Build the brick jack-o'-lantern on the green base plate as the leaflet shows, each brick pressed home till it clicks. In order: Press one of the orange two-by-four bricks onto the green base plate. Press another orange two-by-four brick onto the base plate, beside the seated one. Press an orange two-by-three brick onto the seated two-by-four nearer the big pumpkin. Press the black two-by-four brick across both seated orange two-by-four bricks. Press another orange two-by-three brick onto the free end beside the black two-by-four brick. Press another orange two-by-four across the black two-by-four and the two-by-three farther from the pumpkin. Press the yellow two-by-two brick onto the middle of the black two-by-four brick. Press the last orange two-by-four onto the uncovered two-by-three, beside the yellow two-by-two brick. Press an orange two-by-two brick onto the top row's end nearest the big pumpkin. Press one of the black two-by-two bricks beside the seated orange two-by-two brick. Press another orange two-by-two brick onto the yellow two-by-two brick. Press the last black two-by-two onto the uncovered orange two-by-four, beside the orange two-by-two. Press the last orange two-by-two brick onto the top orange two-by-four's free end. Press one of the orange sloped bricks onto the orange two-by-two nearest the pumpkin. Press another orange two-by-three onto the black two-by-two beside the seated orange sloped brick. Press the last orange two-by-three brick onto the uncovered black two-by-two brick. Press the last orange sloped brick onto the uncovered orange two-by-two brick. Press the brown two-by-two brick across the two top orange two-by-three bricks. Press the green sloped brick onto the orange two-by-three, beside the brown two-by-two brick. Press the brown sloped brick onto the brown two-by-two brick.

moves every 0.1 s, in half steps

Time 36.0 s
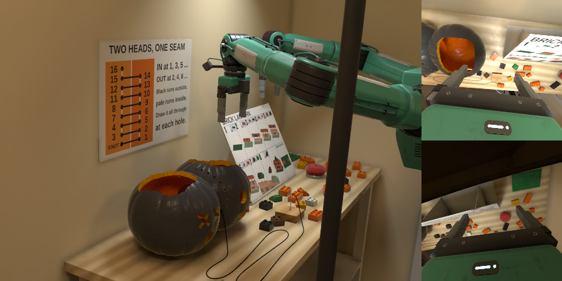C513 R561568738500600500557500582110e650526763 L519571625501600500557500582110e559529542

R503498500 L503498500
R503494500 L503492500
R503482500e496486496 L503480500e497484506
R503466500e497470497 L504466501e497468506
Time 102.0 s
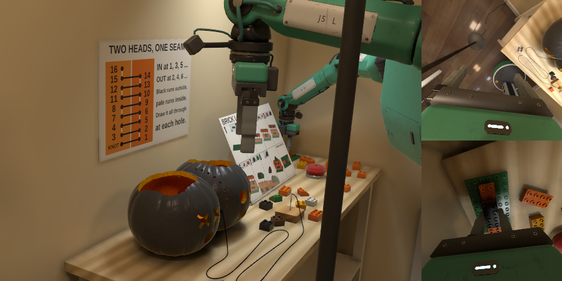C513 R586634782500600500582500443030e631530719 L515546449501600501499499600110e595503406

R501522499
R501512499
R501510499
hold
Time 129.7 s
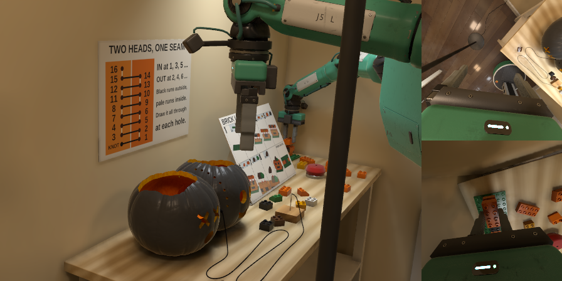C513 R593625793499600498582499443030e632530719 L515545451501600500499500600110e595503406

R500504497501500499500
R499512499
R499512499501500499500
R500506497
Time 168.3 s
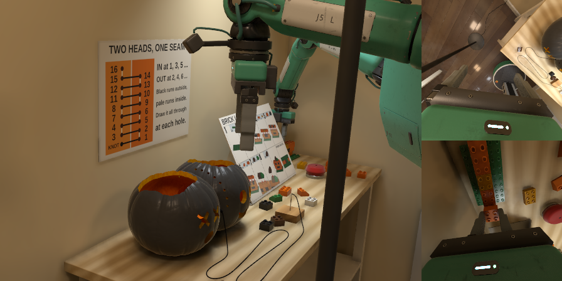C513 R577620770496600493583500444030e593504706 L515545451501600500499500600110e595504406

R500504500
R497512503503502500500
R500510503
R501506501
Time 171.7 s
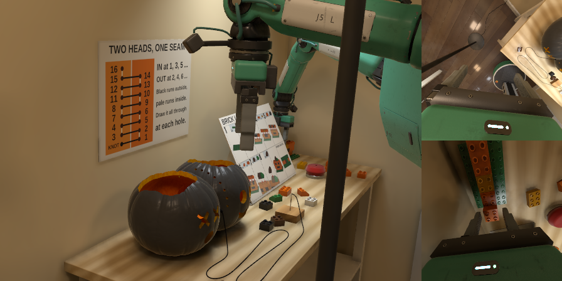C513 R576624771496600494582500443049e592507706 L515545451501600500499500600110e595504406

R510466495
R529458483
R564464463
R589476451501500499500e509440484
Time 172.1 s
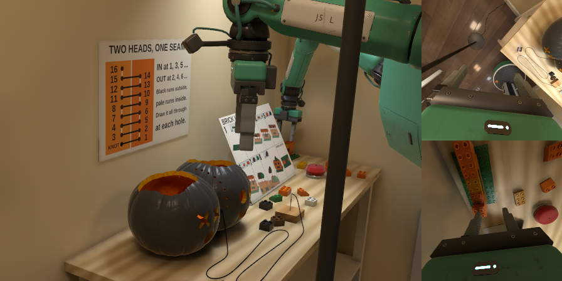C513 R586617766496600495582501443049e594497705 L515545451501600500499500600110e595504406

R595484446e511448485
R595492446e511460488
R595496446500500497500e515466492
R591496442e522464493
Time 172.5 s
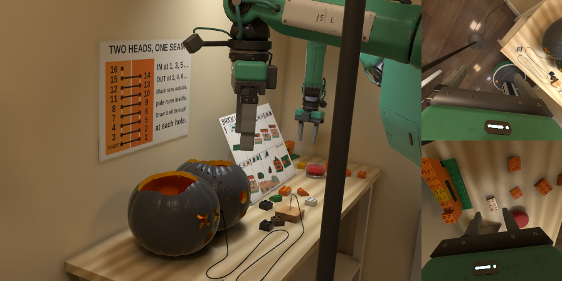C513 R607615754497600496582500443049e598487702 L515545451501600500499500600110e595504407

R586494433501500499500e529462495
R573494420e532458492
R556494410501500499500e532456489
R536496402e529456486
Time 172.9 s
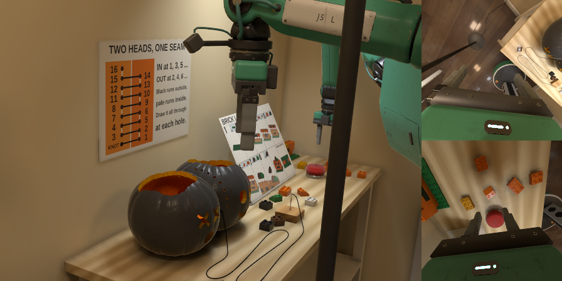C513 R621614736497600497582501443049e606477701 L515545451501600500499500600110e595504407

R515496395501498499500e526458483
R497496394e522462482
R483496395501500499500e521468484
R473498396e522474488
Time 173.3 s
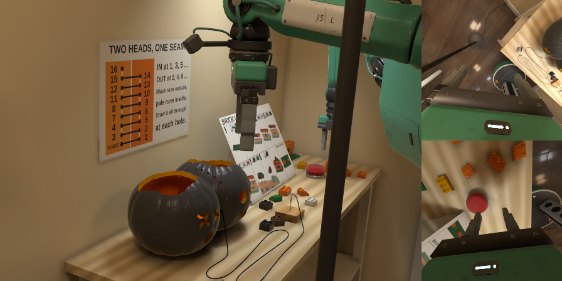C513 R619614713498600499582501443049e613469698 L515545451501600500499500600110e595504407

R470498397500500497500e525482493
R472500404e528492502
R472502412501500499500e532504510
R480508424e530516517
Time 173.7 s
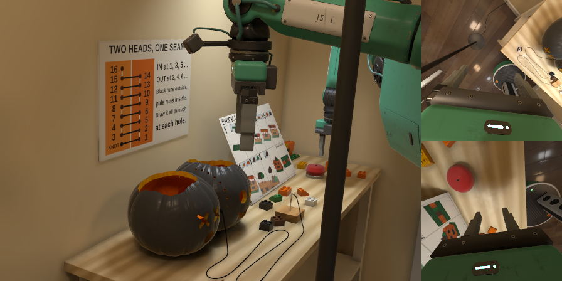C513 R613614692500600500582500443049e621467698 L515545451501600500499500600110e595504407

R486512447501500501500e522524520
R493510469e512520516
R498504487500500500500e503510508
R500502497
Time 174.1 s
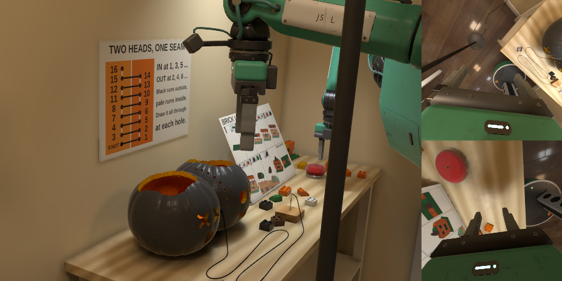C513 R611616687500600500582500443049e625470701 L515545451501600500499500600110e595504407

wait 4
R501500501
hold
R503500500
hold
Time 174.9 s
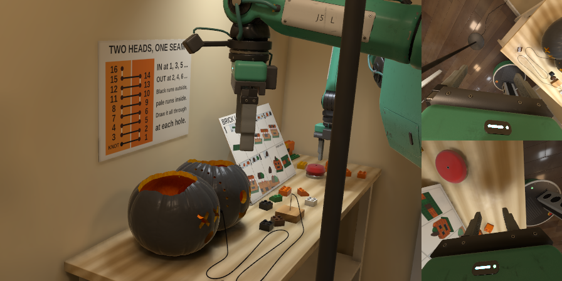C513 R611616687500600500582500443049e625471702 L515545451501600500499500600110e595504407

hold
hold
Re511502502
R501498501e526506507
Re534510510
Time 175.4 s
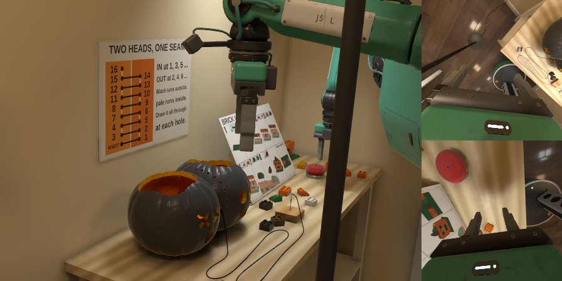C513 R611616687500600500582500443049e628471702 L515545451501600500499500600110e595504407

Re542512511
Re544516511
Re544516511
Re547520511
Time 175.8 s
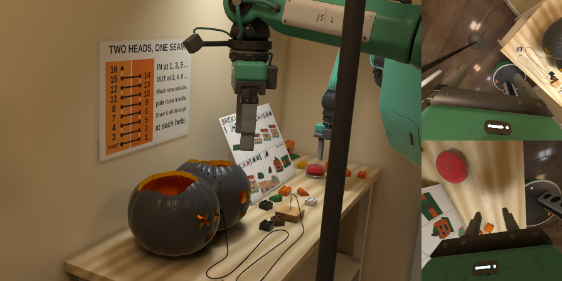C513 R611616687500600500582500443049e638474705 L515545451501600500499500600110e595504407

Re550522511
Re551524509
Re553526508
Re551528506
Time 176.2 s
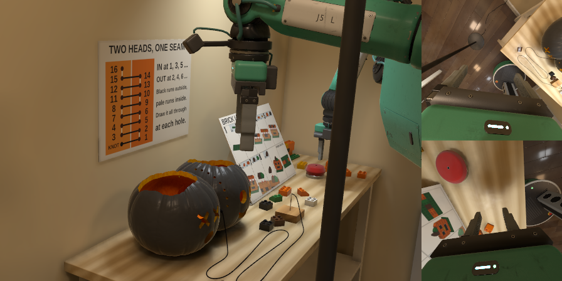C513 R611616687500600500582500443049e649479707 L515545451501600500499500600110e595504407

Re548528506
Re547530505
Re548532504
Re547534502
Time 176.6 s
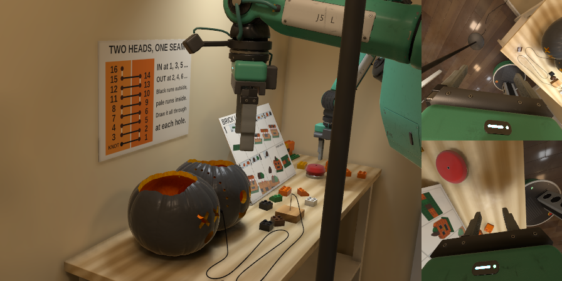C513 R611616687500600500582500443049e660485708 L515545451501600500499500600110e595504407

Re547536502
R501498501e544540500
Re542540498
Re544540497
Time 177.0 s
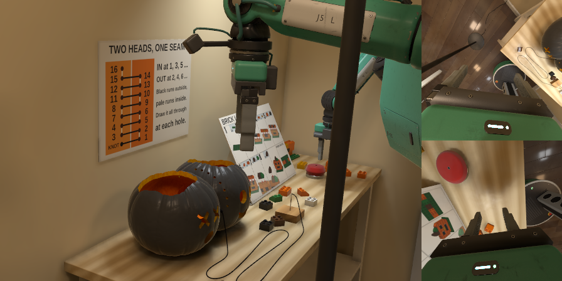C513 R611616687500600500582500443049e671493708 L515545451501600500499500600110e595504407

Re544542497
Re542544495
Re541546494
Re539548493
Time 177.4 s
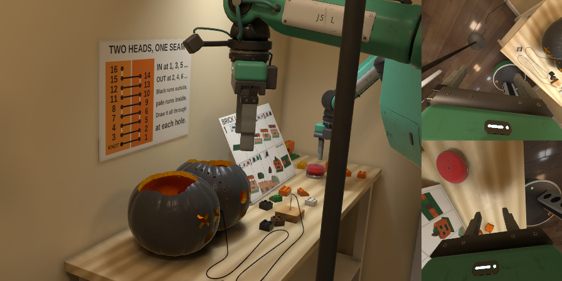C513 R611616687500600500582500443049e681502706 L515545451501600500499500600110e595504407

Re538550491
Re539552490
R503498500501502499500e538556488
Re536558487
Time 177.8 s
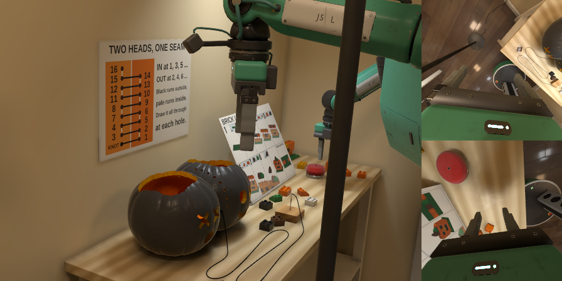C513 R611616687500600500582500443049e689514704 L515545451501600500499500600110e595504407

R501500501e526546489
Re508520497
hold
hold
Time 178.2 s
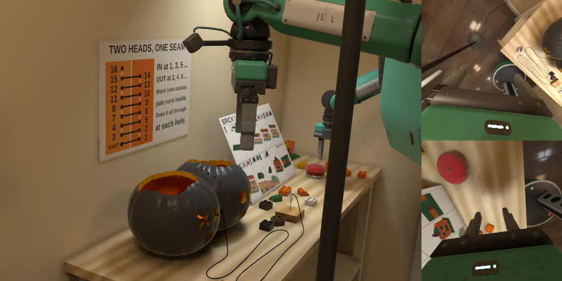C513 R611616687501600500582500443049e693520702 L515545451501600500499500600110e595503407

hold
R500498497500496500500
R490500488500484500500
R475504474499470501500
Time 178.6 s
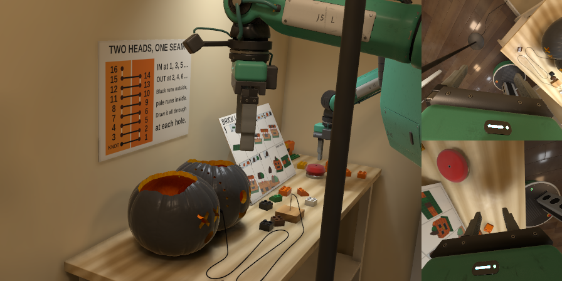C513 R610616686501600500585500447049e691520704 L515545451501600500499500600110e595503407

R456508457499462501500
R440512442501458501500e406520549
R429514432501456501500e382526552
R426514430500456500500e366524548
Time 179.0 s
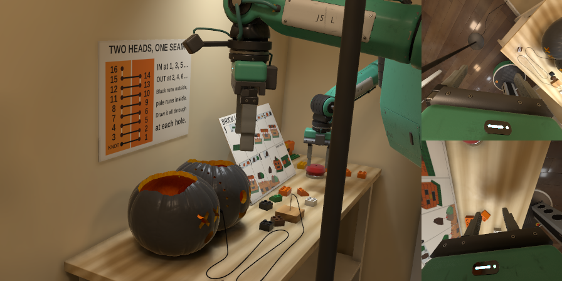C513 R598619674500600500597500476049e671523713 L515545451501600500499500600110e595504407

R425512428500456500500e356522539
R423512427499456501500e352522525
R425514425499458501500
R426514427500458500500
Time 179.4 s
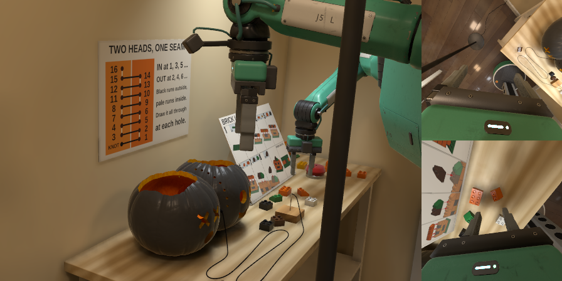C513 R581622658500600500600500509049e639528719 L515545451501600500499500600110e595504407

R425512428500456500500
R425512428499456501500
R428514428497456500500e370512470
R432516432497456500500e377510460
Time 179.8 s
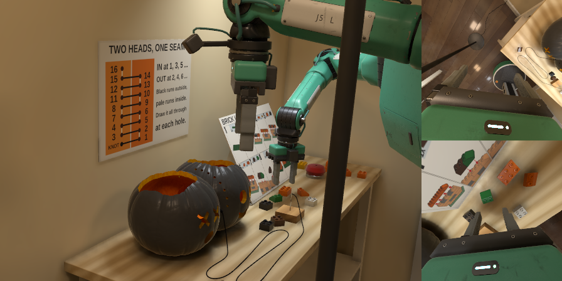C513 R564626643500600500591500542049e608532715 L515545451501600500499500600110e595504407

R437516439499458501500e391506456
R445516447499458501500e413508461
R462516462499460501500
R478516477501466501500
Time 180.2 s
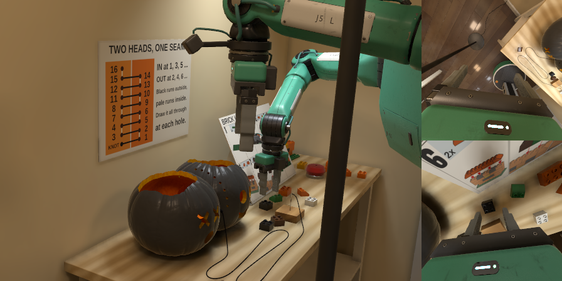C513 R552630631500600499573500568049e589534706 L515545450501600500499500600110e595504406

R491508489501480501500
R499502499
R501500501
hold
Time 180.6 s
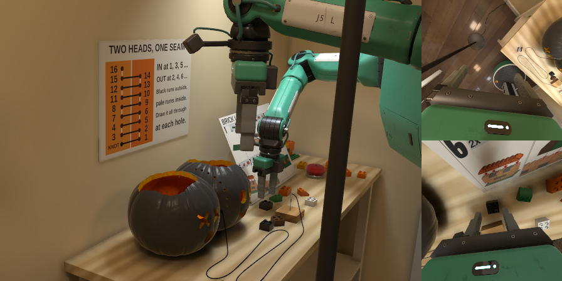C513 R550631630500600500566500575049e586534705 L515545451501600500499500600110e595504406

R501502501
R503514503
R505528507
R503534506
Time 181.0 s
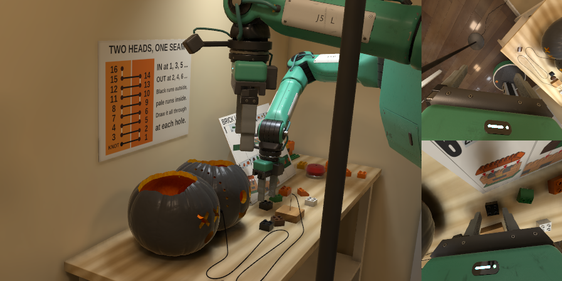C513 R551635630500600500567500575049e586536704 L515545450501600500499500600110e595504406

R501530501
R503522500
R503514500
R501506501
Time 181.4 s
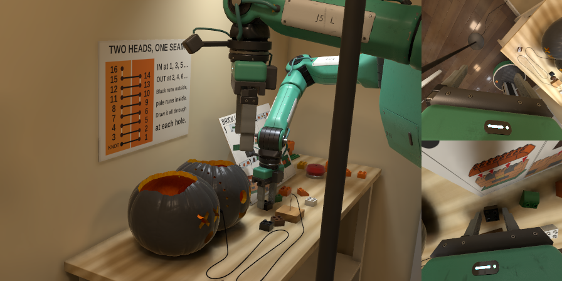C513 R551640630500600500567500575049e585538703 L515545451501600500499500600110e595504406

hold
hold
R501498501500500500460
R503498500500500500460
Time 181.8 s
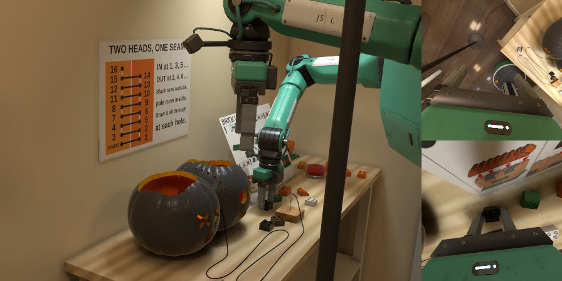C513 R551640631500600500567500575032e585538703 L515545451501600500499500600110e595504406

R503498500500500500460
R501500501500500500490
R500500500500500500490
R501498499500500500490
hold
R501498501
